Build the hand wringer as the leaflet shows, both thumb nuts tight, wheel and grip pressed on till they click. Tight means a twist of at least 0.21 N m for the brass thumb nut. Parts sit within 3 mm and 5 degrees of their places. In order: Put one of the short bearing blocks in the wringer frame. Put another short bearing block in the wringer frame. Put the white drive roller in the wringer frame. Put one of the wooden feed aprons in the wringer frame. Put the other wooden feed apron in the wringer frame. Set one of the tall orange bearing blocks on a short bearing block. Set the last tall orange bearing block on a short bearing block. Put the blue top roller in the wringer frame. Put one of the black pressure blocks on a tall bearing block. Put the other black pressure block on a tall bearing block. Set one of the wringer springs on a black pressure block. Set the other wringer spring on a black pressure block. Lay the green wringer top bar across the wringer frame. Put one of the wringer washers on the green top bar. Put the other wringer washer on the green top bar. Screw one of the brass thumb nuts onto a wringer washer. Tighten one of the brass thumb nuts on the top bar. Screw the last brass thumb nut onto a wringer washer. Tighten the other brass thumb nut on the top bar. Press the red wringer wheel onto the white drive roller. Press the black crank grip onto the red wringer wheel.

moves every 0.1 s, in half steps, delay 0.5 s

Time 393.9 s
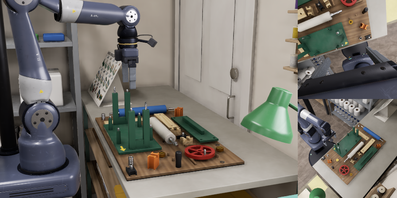C513 R483563560500600500526500404110e408487524

hold
B499505501
B496517503
B491531505
B488543506
B487550507
B487549507
R500500500 B489541507
B492529505
B496514502
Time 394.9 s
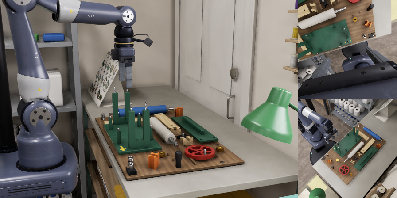C513 R478563569500600500527500404110e404487530

hold
hold
hold
hold
R517514506500502500460
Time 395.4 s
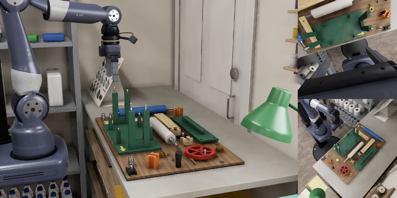C513 R465563591500600500530500404110e392487551

R540532514500502500460
R562550522500504500460
R575560529500508500460
R580566531500510500460
R582568532501510498460
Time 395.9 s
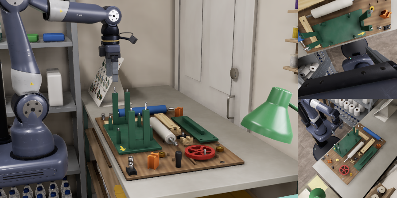C513 R465563591500600500529500404110e391487552

R582568532501510498465
R582568532501510498500
R582566532503510499500
R584568532503512499500
R584568532501512498500
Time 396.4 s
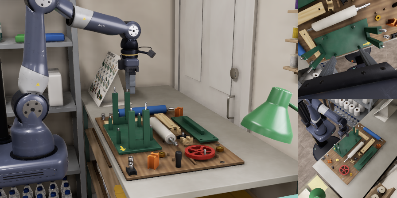C513 R486581599499600500522500402064e416489564

R582566532501510498500
R582566532501508498500
R576562530501508498500
R563550525501506498500
R547536517501504498500
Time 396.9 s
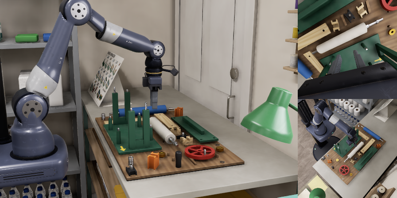C513 R506598607499600500513500401038e436498573

R524518509
hold
hold
hold
hold
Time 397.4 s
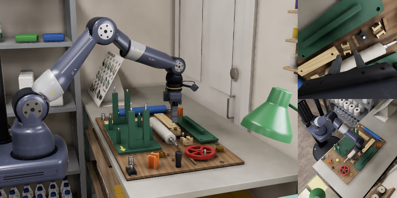C513 R526615616499600500506500400038e457516582

hold
R497498497
R498496495
hold
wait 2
R496516499500502500500
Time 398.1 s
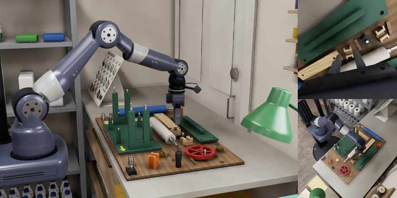C513 R528616616500600500506500400038e459519583

R494532498
R494540498
R498538499
R499528497
R499518497
hold
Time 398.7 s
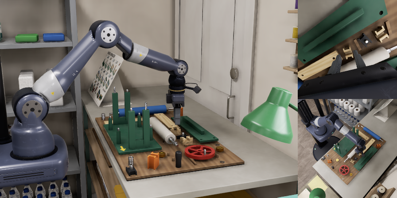C513 R528617616500600500505500400038e460519583

hold
R498498499500500500487
hold
hold
hold
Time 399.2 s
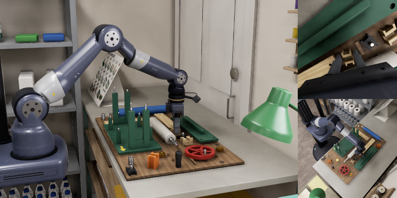C513 R528626616500600500505500400038e462523585

R499498497502500501497
hold
hold
R498498499500500500496
R498498499500500500509
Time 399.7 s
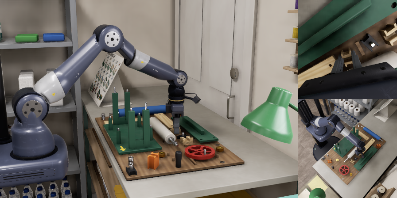C513 R528627616500600500505500400026e462523585

R499494497
R497474497
R497450497
R497424497
R497404497
R495388492
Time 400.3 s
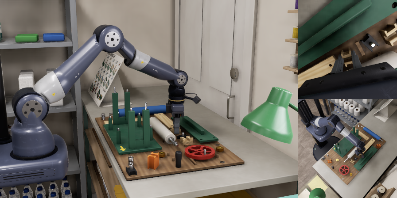C513 R528627616499600501505501400026e462523585

R490382488500498500500
R485380482
R481380476500496500500
R475386468500494500500
R468386459499494502500
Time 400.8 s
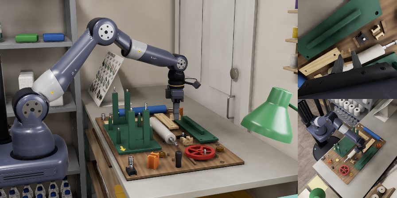C513 R527604615500600501505501400026e456514581

R461396450497494501500
R453406441498492499500
R445420429500490500500
R436436417499488502500
R432468412499488502500
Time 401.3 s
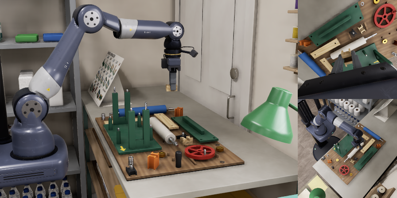C513 R523575609500600501509501400026e447505576

R429500408499488502500
R433536414499488502500
R440566423500488500500
R457590442498490499500
R470602459497494501500
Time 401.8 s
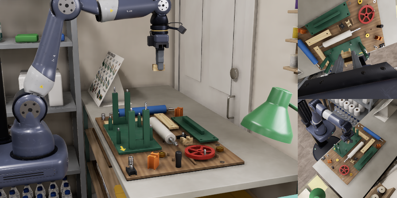C513 R509553591500600500518500402026e430494565

R482602474499496502500
R491584488
R498548495
R501514498
R498500499
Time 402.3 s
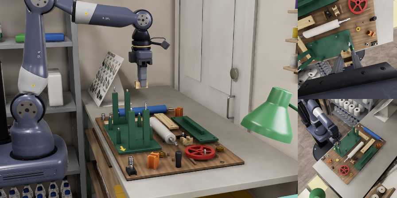C513 R493569570499600500528500404026e413488557

hold
hold
hold
R500500500
hold
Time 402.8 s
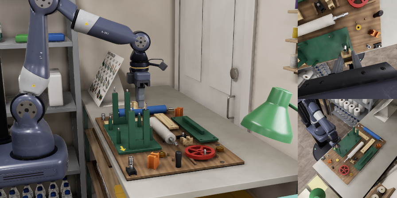C513 R491584568499600500529500404026e416489557

R500500500
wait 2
R499504497
R499510497
R499512497
R500512500
R500518500
R500526500
R498530499499500504500
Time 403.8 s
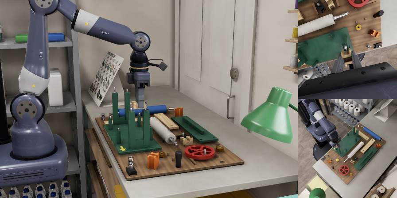C513 R491585568499600500529500404026e416489557

R498528499497500509500
R498518499493500519500
R498510499492500527500
R498508499491500531500
R498508499491500531500
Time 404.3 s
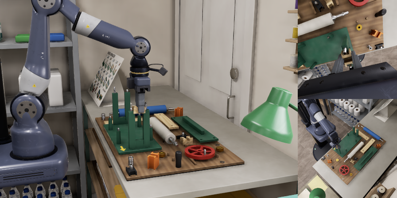C513 R491590568499600500529500404026e419489557

R496506499491500531500
R496506499491500531500
R496506499491500531500
R498508499491500531500
R498508499491500531500
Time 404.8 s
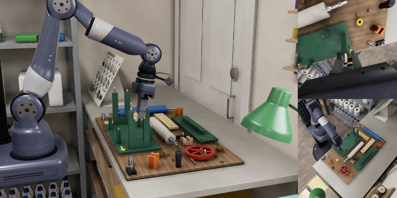C513 R491595568479598494529500404026e431494560

R498508499491500531500
R498518499491502531500
R496530499491502531500
R496542499493500525500
R498550499496500518500
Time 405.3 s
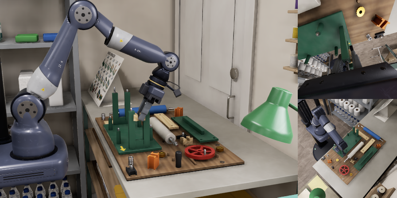C513 R490597568452586485529500404026e447502563

R498550499
R498548499501500496500
R498536499
R498522499
hold
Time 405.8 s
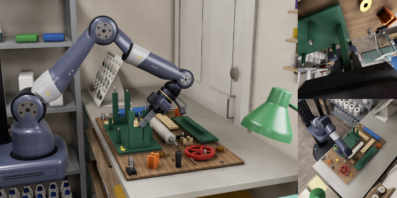C513 R490603568430568479529500404026e462516566

R498502499
hold
hold
R498504499
R498508499
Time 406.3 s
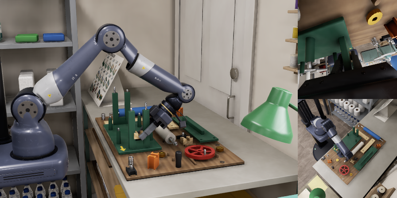C513 R490614568429567479529500404026e467522567

R498506499
hold
hold
R498500499500500500510
R498500499500500500507
hold
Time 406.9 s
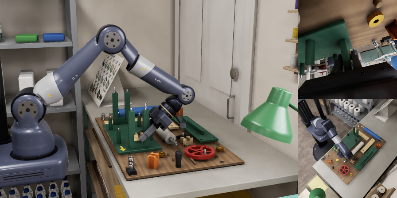C513 R490616568429567479529500404026e467522567

hold
R512490502504500489500
R535478508509500469500
R556468516514500456500
R571460521515500452500
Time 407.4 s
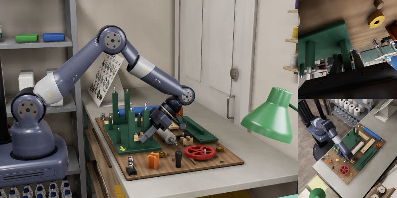C513 R490616568429567478529500404033e467523568

R587470529517496453500
R606486542520490452500
R615508552520484450500
R615526558518482449500
R601534551516486457500
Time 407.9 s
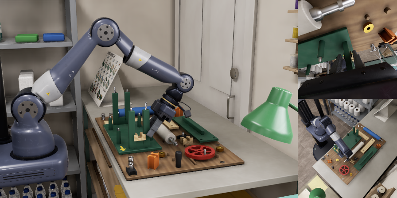C513 R499611570447583484529501404033e462516566

R578532539511490470500
R547524523505494485500
R517512511502498494500
hold
hold
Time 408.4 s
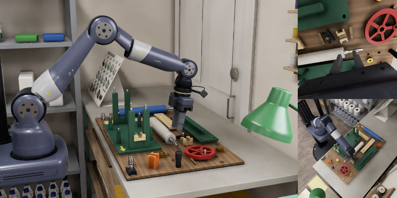C513 R529612584490599497541501409033e460514568

hold
hold
R496516499
R494532500
R496540501
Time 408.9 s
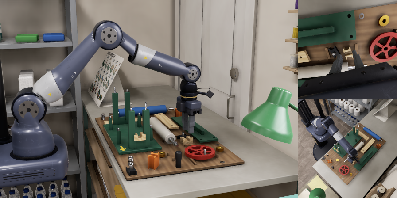C513 R537616588499600500544501410033e464519570

R498538499
R498528499
R496518499
hold
R499500497
R501498498501500498492
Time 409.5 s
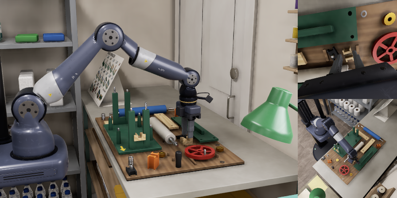C513 R537622588499600500544501410033e465521570

hold
hold
hold
hold
hold
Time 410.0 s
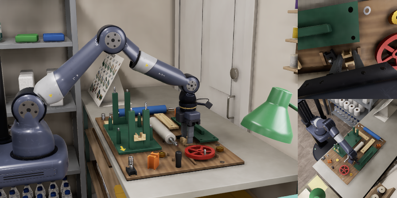C513 R537627588499600500544501410033e467523571

hold
hold
R496498499
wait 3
R498476499
R498452499
R496430501
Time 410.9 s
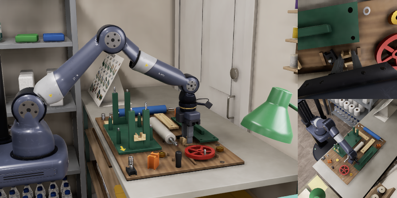C513 R537627588500600501544500410026e467522571

R493416502
R484402509
R475396516499502502500
R463398527499504502500
R451402536500504500500
R439414544500504500500
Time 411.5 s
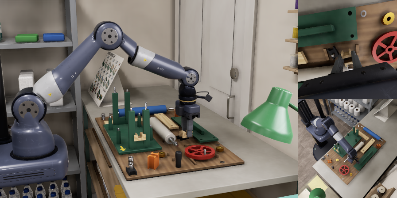C513 R536618588500600501544500410026e463518570

R431424550500504500500
R425436556500504500500
R419448560499506502500
R416460563501506503500
R412468566501506503500
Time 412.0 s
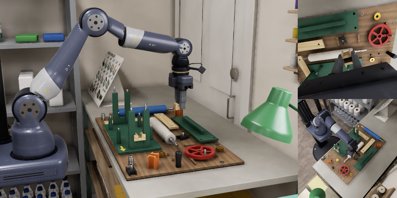C513 R529591595500600500542500409026e451506570

R410478567500506500500
R409490569500506500500
R407502569502506501500
R412512566501504503500
R415528565501504503500
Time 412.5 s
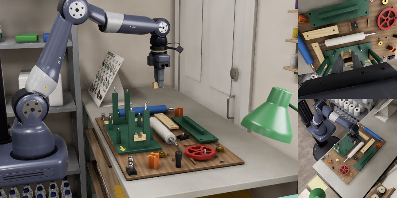C513 R508574611500600500537500407026e433497573

R424544558500506500500
R445552540
R468552523502502501500
R489530507
R497508501
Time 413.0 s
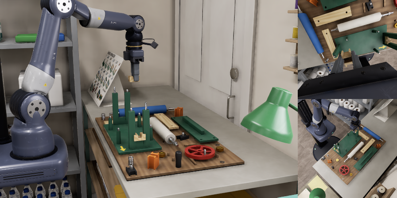C513 R482573630500600500532500405026e421493575

hold
hold
hold
hold
R499498496
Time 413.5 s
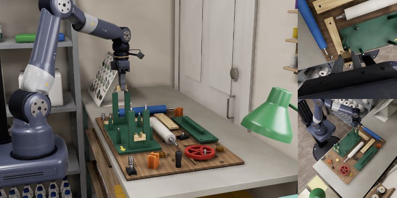C513 R470584640500600500529500404026e419493580

R501498496
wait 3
R499504497
R497510497
R497512497
R499512497
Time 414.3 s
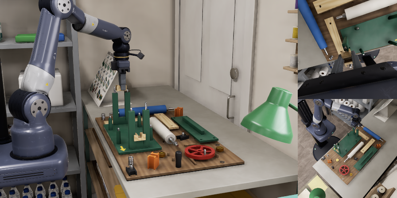C513 R470585640500600500529500404026e419493580

R501518498
R501526498499500502500
R499530497498500506500
R499528497498500510500
R499518497496500518500
R499510497492500527500
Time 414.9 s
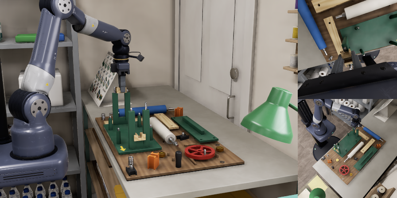C513 R470587640500600500529500404026e419494580

R498506499491500531500
R499506497491500531500
R499506497491500531500
R497506497491500531500
R497506497490500533500
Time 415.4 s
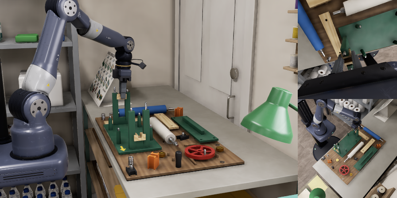C513 R469594640491600498529501404026e424496585

R497506497490498533500
R497506497491498531500
R497506497491500531500
R497518497491500531500
R499530497492500529500
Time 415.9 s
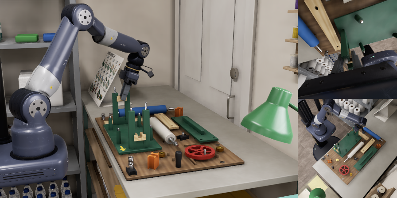C513 R469596640463592489529500404026e436505592

R499540497493500525500
R499548497495500519500
R499550497497500508500
R499548497501500498500
R497536497502500494500
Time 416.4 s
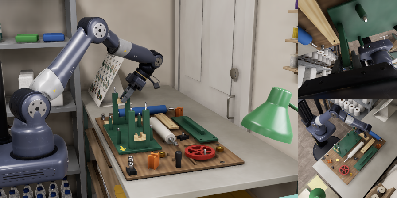C513 R468599639437575481529500404026e448518599

R499522497
R499508497
hold
hold
R496500499500500500507
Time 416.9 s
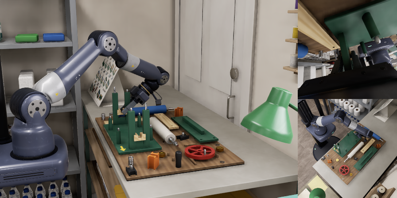C513 R468612639428566478529500404026e455530604

hold
R499498497
hold
R513492500504500489500
R535480508509500469500
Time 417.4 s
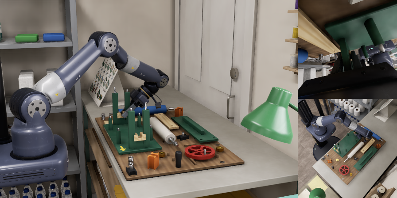C513 R468615639429567478529500404026e456530604

R555466513511502457523
R569456514510506455500
R572452500499524457500
R567454479485554460500
R561458460478578462500
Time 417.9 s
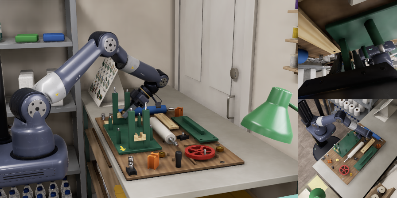C513 R469615640431569479529500404033e455529604

R555464448478586462500
R550470444483586464500
R547476440486586467500
R546480436490590469500
R548486432496592471500
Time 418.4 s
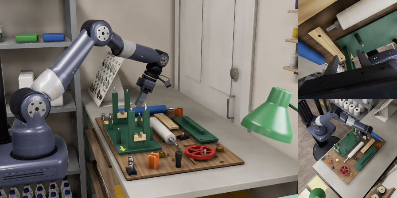C513 R487604641461591489508491401056e450518597

R547496434501576475500
R543508441502554482500
R529512460502532490500
R513506481
hold
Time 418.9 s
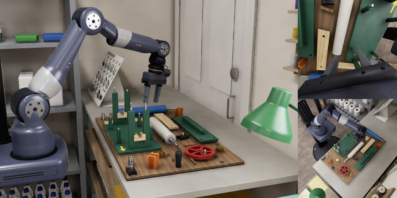C513 R502596626486599496428487432056e444506585

hold
hold
hold
R498498499
R496498501
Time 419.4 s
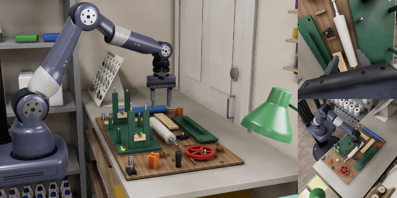C513 R512598613499600501404500471056e443503578

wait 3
R501526498500502500500
R501554496
R499574496
R499580497
R499574497
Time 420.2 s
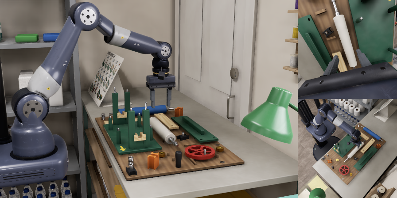C513 R511598614500600501405500470056e443503578

R499558497
R499538497501500498500
R498524499
R498516499
R499514497
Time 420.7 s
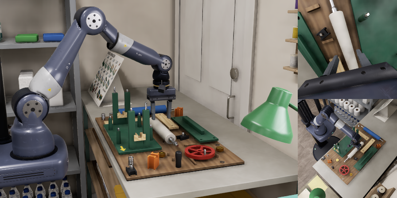C513 R512613613499600500404499471056e448508580

R499508497
hold
hold
R498498499500500500479
hold
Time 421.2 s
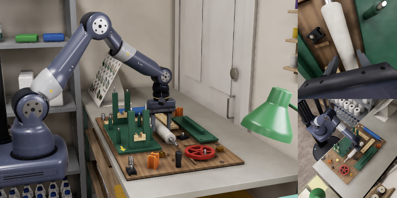C513 R512624613500600500404500471056e452512582

hold
R501498498
hold
hold
hold
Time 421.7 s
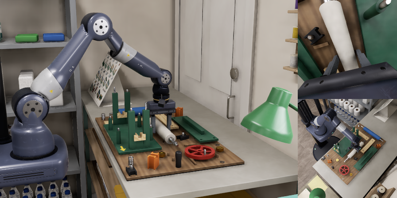C513 R511625613500600500404500471051e453512583

hold
R501476498
R501450498
R497422497
R492402497
R487388495
R477382492
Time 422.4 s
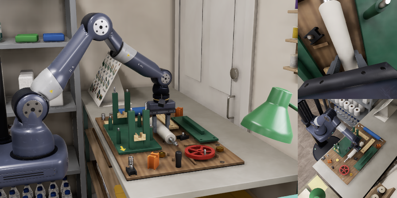C513 R511625613499600500404499471043e453512583

R464382489
R452386487
R437396481
R423412477
R408442473
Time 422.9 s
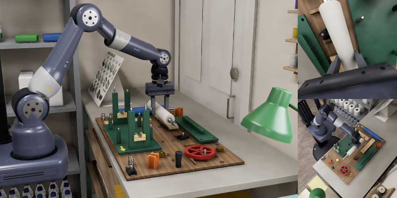C513 R510602612500600500404500471043e444504578

R402474471
R425526477
R454568486
R479584493
R494576498
